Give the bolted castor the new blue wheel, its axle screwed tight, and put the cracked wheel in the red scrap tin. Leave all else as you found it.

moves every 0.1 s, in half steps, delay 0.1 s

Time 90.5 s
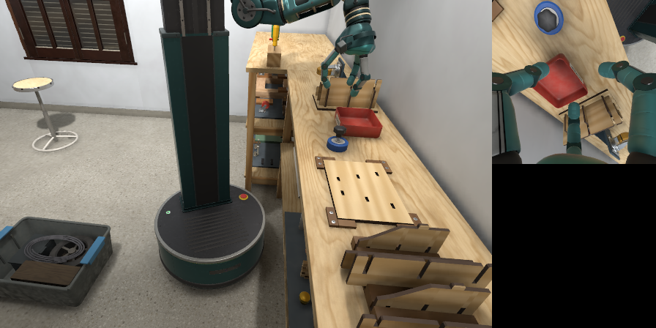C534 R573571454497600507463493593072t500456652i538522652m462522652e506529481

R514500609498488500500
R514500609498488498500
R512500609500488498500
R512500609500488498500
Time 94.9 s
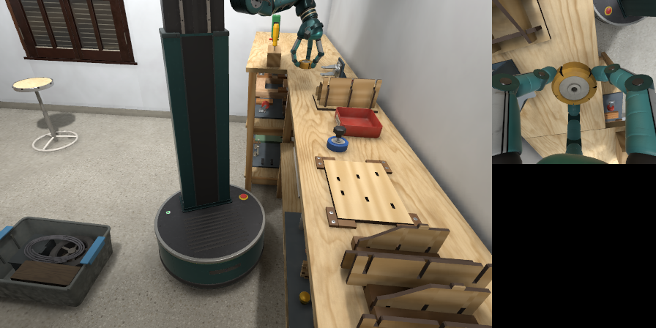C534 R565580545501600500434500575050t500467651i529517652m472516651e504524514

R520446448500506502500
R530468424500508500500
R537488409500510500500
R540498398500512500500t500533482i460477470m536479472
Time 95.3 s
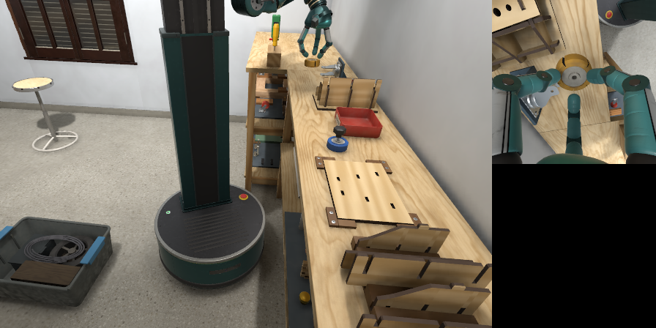C534 R571570530500600501438500579000t500492640i506503639m495503639e506526508

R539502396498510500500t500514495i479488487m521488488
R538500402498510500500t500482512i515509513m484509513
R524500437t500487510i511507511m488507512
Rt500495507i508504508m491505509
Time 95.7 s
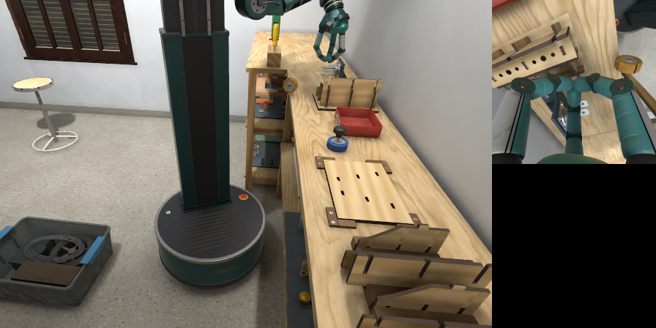C534 R578570512500600500444499583008t500485649i510506647m491505647e508526502

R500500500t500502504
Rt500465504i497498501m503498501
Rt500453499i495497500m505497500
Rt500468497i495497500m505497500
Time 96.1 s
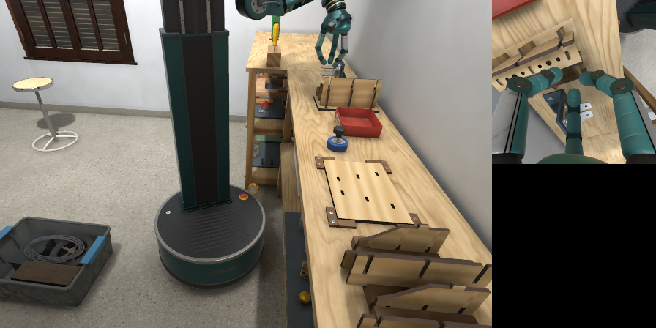C534 R578570511500600500444500583030t500462657i514508653m486508653e509526501

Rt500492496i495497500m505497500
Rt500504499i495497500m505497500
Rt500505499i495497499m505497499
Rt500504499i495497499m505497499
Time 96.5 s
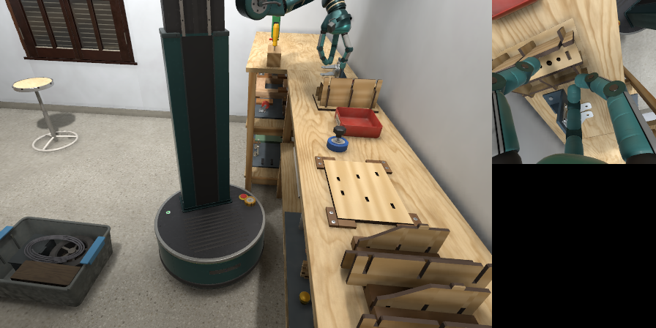C534 R578570511500600500444500583031t500445653i508504653m493504653e509526501

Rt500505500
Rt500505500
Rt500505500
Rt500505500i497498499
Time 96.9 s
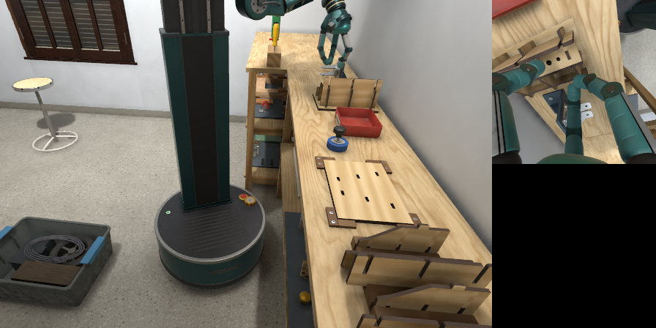C534 R578570511500600500444500583026t500452652i507504654m493504654e509526501

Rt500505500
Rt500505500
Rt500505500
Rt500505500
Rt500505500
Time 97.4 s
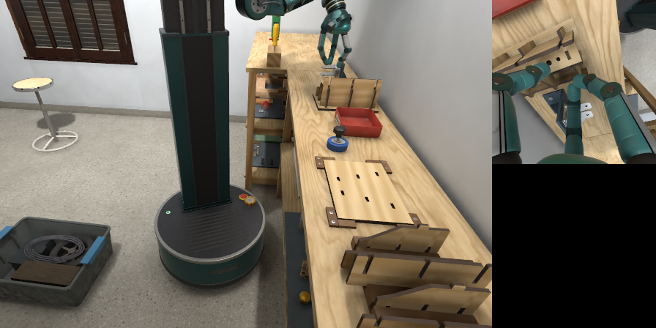C534 R578570511500600500444500583022t500458652i507504654m493504654e509526501

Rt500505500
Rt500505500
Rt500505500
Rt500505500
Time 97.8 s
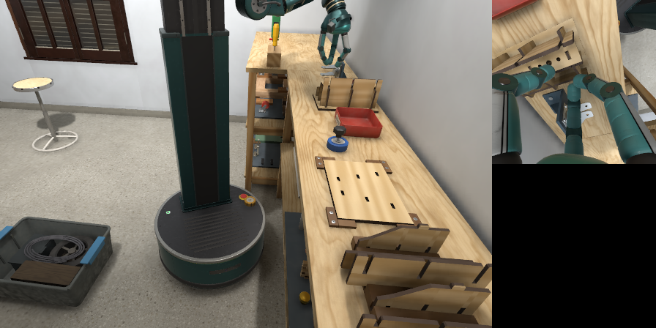C534 R578570511500600500444500583017t500465652i507504654m493504654e509526501

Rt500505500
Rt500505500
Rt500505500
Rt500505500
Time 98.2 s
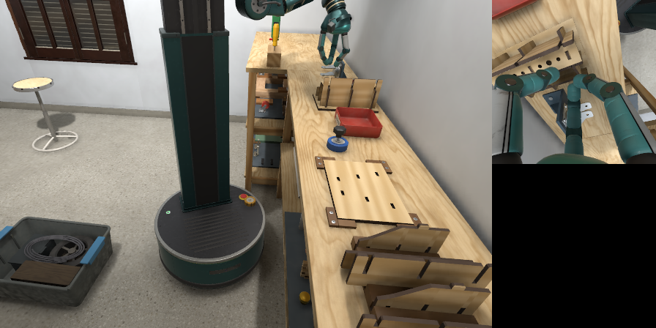C534 R578570511500600500444500583013t500471652i507504654m493504654e509526501

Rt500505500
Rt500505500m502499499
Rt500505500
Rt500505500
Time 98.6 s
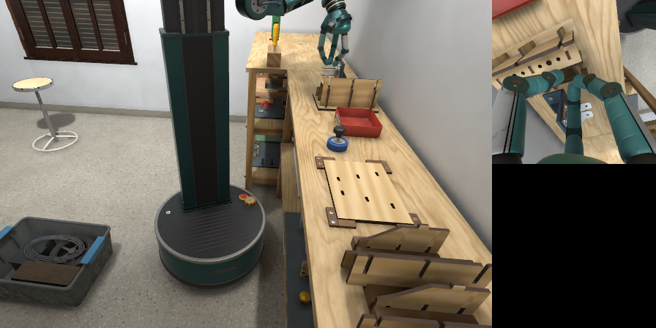C534 R578570511500600500444500583009t500477652i507504654m493504654e509526501

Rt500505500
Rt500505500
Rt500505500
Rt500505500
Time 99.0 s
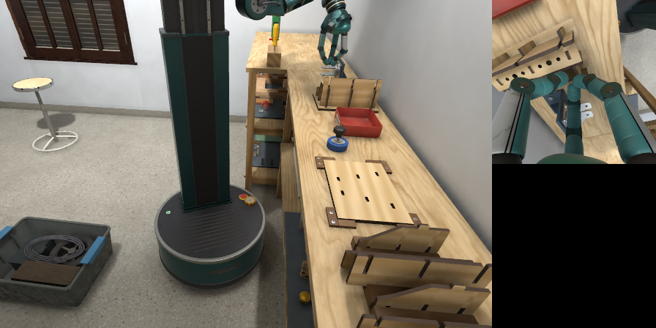C534 R578570511500600500444500583005t500484653i507504654m493504654e509526501

R496500501502508498500t500505500
R490500502503524491500t500505500
R485500505506542485500t500505500
R477500508511560480500t500505500
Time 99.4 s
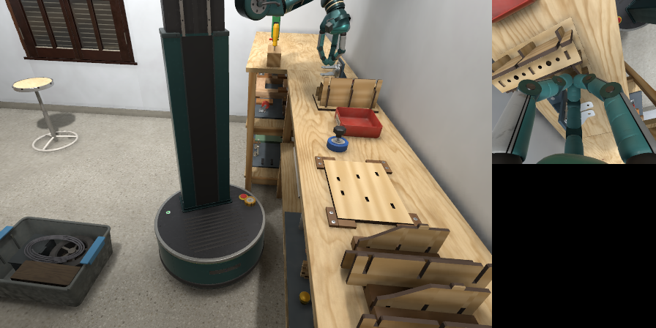C534 R577570512504600501453501588001t500490653i507504654m493504654e507527501

R473500509518570475500t500507497i490494494m510494494
R471500509523572470500t500504498i492495496m508495496
R471500507529570467500i493496496m507496496
R473502507536566463500t500504498
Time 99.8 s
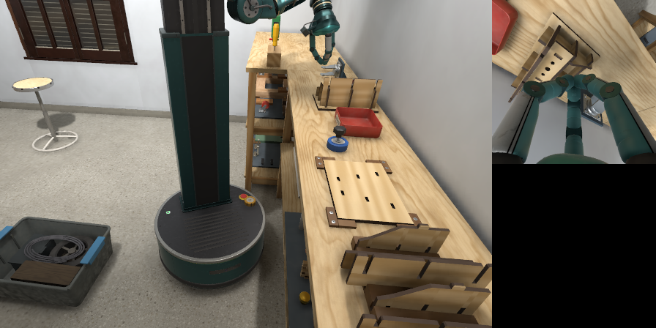C534 R573570514523597507494494600000t500492653i506504654m494504654e501529500

R475502506541562465500
R475502508544560472500
R475500508547556480500
R477502508548554486500i494496496
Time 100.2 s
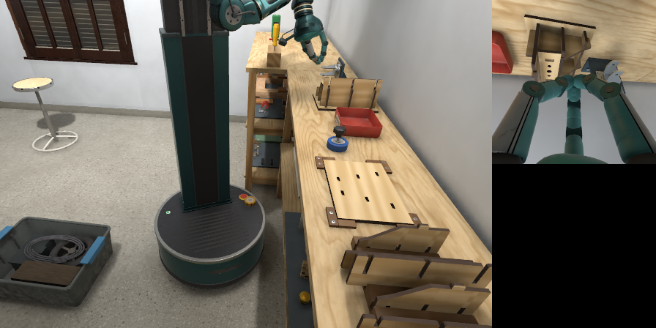C534 R567570516553583517537460584000t500492653i506504654m494504654e485534492

R477502508550554494500
R475502508549552502500m506497496
R475502508548550510500
R477504508547550514500i494497496
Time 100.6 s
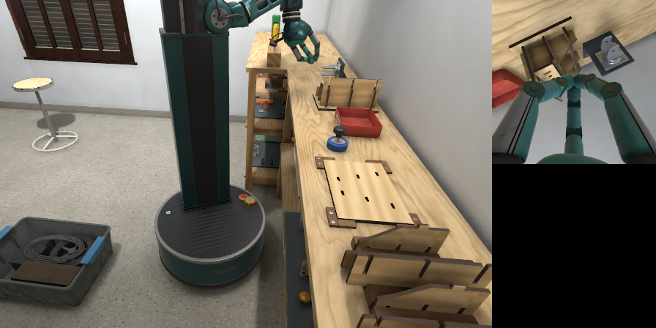C534 R563570518563575521558437551000t500492653i507504654m494504654e479535489

R477504508546550519500
R475504508546548519500
R473504509546548521500
R473506509544550523500
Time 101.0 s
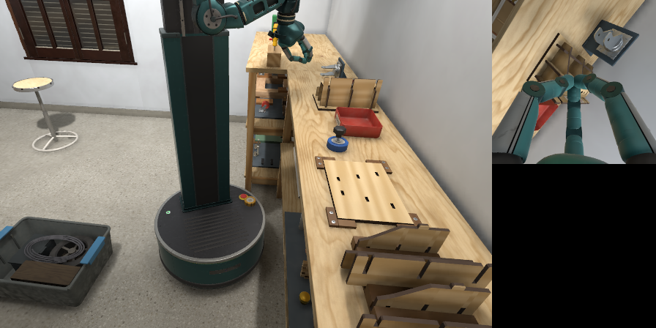C534 R557571520562575524577437498000t500492653i507504653m493504653e474535486

R473506509541552528500
R473506509540552530500
R473508511538552530500m505497497
R471508511536554532500
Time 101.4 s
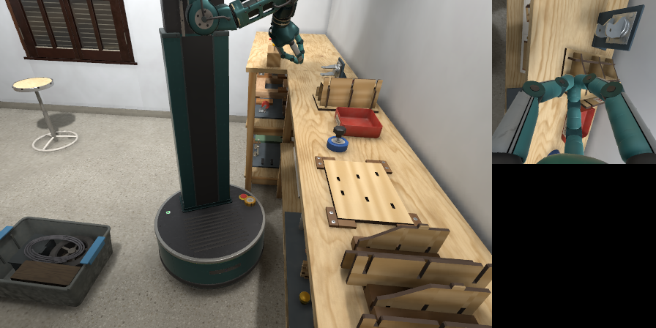C534 R551573522556579524578460452000t500492653i507504653m493504653e470535486

R471510509531556537500t500503498i495497497
R467512510524558545500
R466514512514558548500
R462518513505558554500
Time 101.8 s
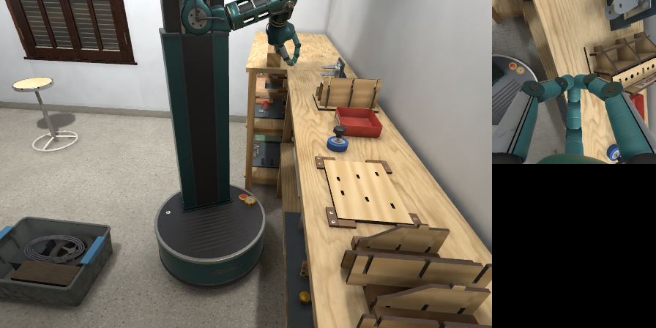C534 R544575524541589520557493418000t500492652i507504653m493504653e468535485

R452528514495558556500
R438540515485556555500
R427552514484552547500
R421562513491548528500
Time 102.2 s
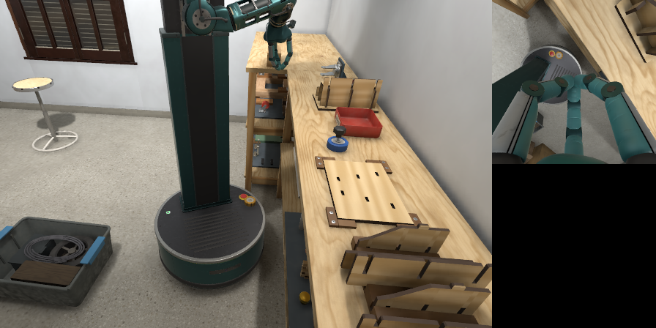C534 R535581526513599507524503403000t500492652i507504653m493504653e469535485

R420574509496538513500
R432584505499526504500t500504498
R448594503500514500500
R465602500
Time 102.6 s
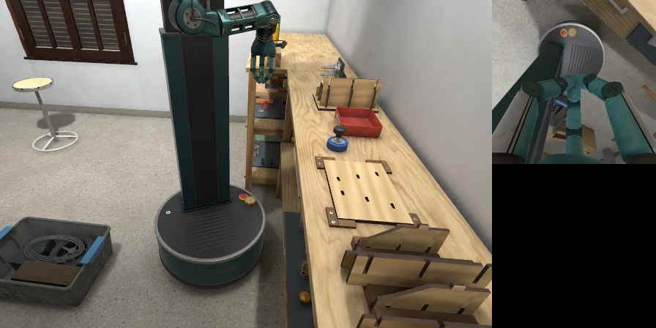C534 R519596528499600500496500400000t500492652i507504653m493504653e461534480

R480606499
R492604499
R496594499
R498572498
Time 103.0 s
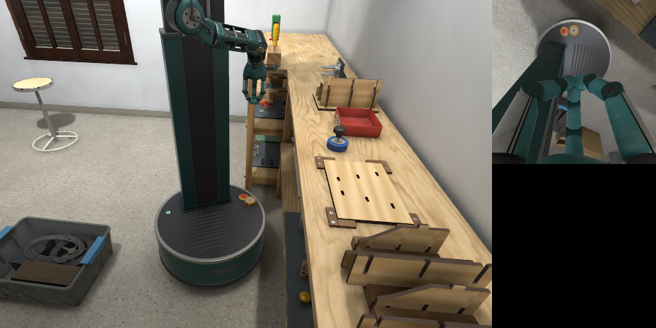C534 R513620528500600499494499400000t500492652i507504653m493504653e463534480

R498544500
R500518500
R500504500
hold
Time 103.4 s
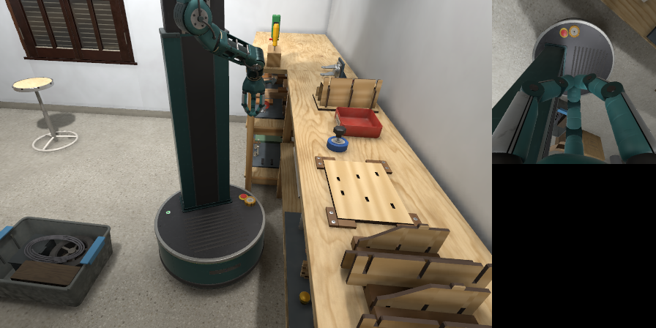C534 R513629528500600500494500400000t500492652i507504653m493504653e465535481

R500500500m504497497
Rt500499500i499500499m501500499
R500500500500502500500t500479506i521512506m479512506
Rt500441504i553530504m448530504
Rt500417490i570540494m424544491
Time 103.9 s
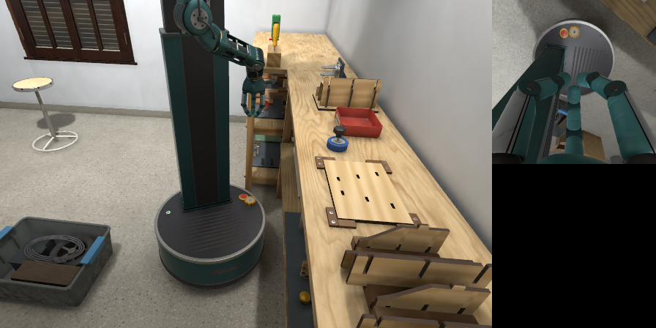C534 R513629528500600500493500400025t500478657i518510657m482510657e465535481

Rt500429480i563536483m434538481
Rt500461482i538522483m461522481
Rt500483488i520511487
Ri510506491m493504493
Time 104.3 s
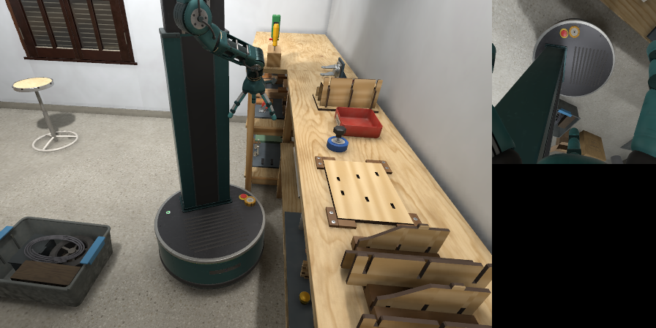C534 R513629528500600500493500400148t500396640i590552643m408553642e465535481

Rt500496496
Rt500499498
hold
R500502500
R500508500i499500500m501500500e500508500
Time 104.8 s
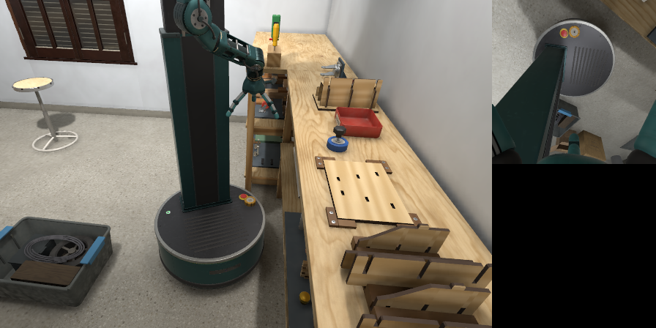C534 R513629528500600500493500400148t500392635i595555637m405555637e465535481

R500514500e500516500
R500520500e500522500
R500526500e500528500
R500534500e500536500
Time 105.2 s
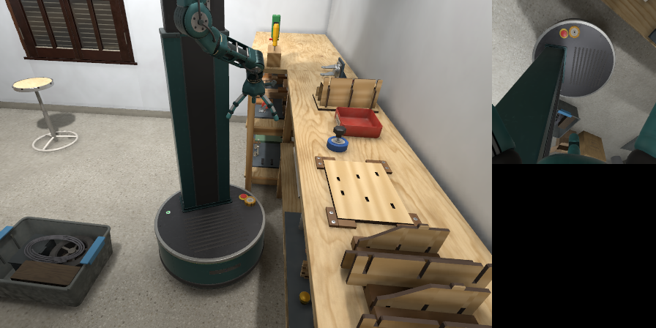C534 R513632528500600500493500400148t500392635i594554638m406554638e465539481

R500540500e500542500
R500546500e502544502
R500550500e505544503
R502550500e505544503
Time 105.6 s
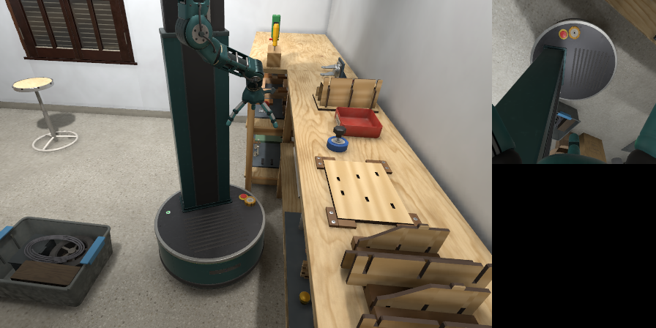C534 R513640528500600500493500400148t500392635i594555638m406555638e466545481

R500548500e502544502
R500546500e502544502
R500544500e500542500
R500542500e500542500
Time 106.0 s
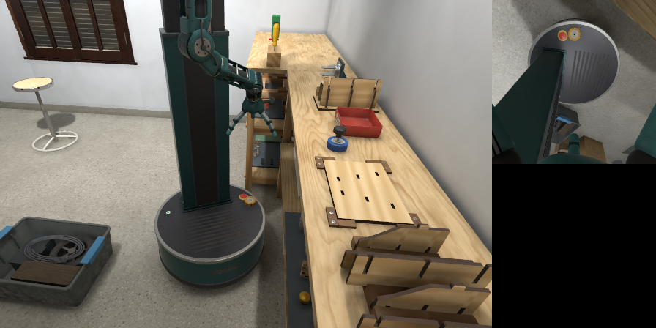C534 R513651528500600500493500400148t500392635i594555638m406555638e466557482

R500540500e498542500
R500540500e500542500
R500540500e500542500
R500542500e500542500
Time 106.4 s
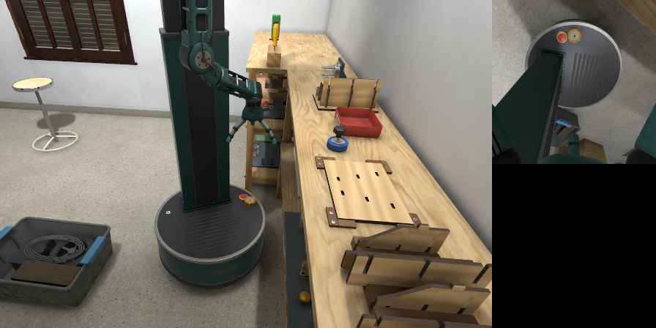C534 R513659528500600500493500400148t500392635i594555638m406555638e466563482

R500542500e500542500
R500540500e500542500
R500540500e500542500
R500544500e500542500
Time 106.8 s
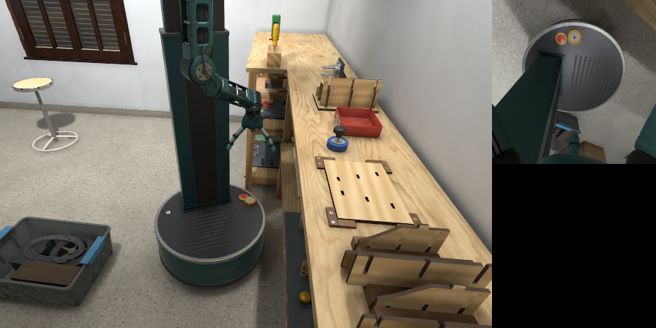C534 R513669528500600500493500400148t500392635i594555638m406555638e466574482

R500544500e500542500
R500542500e500542500
R500540500e500542500
R500540500e500542500
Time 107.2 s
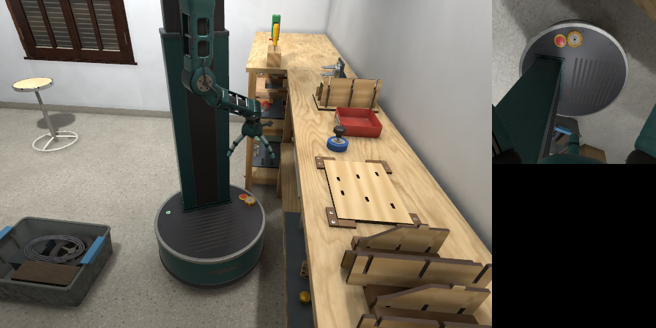C534 R513678528500600500493500400148t500392635i594555638m406555638e466583482

R500540500e500542500
R500540500e500542500
R500540500e498542500
R500544500e500542500
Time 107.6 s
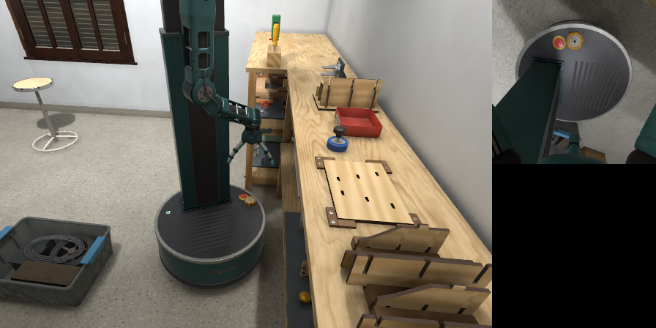C534 R513686528500600500493500400148t500392635i594555638m406555638e466592482

R500544498e500542500
R500540500e500542500
R500538500e498542498
R500542500e500542500
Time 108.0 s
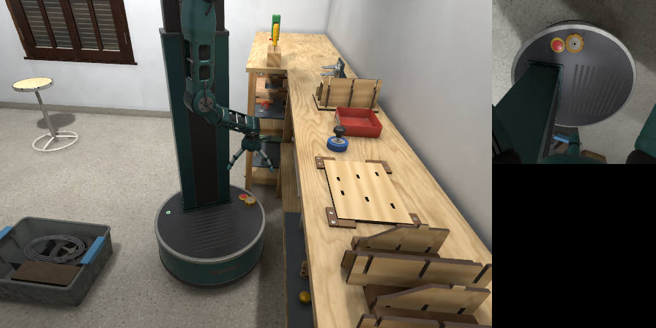C534 R513695528500600500493500400148t500392635i594555638m406555638e466601482

R500544500e500542500
R500544500e500542500
R500542500e500542500
R500542500e500542500
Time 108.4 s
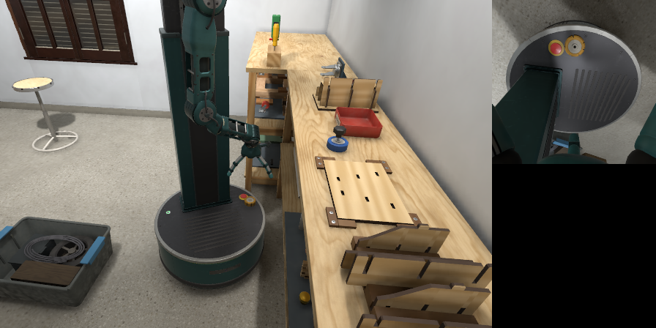C534 R513703528500600500493500400148t500392635i594555638m406555638e466607482

R500542500e500542500
R500540500e500542500
R500540500e500542500
R500542500e500542500
